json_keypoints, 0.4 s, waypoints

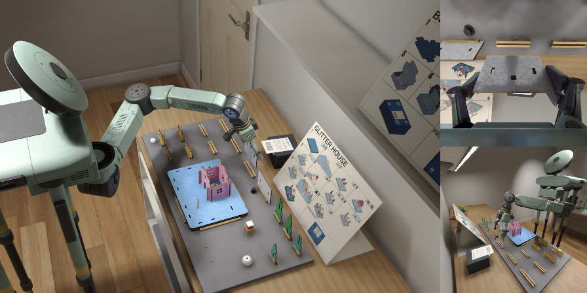R 814 57 137, 37 0 -93, 0 100 0, 108. Base. Camera 173 -1180 1405, 28 69 -67, 93 -36 2
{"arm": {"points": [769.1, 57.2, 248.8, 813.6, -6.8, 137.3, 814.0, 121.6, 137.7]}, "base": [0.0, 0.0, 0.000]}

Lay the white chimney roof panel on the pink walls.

{"arm": {"points": [763.6, 45.3, 313.6, 806.3, -9.4, 198.9, 790.6, 109.0, 198.8]}}
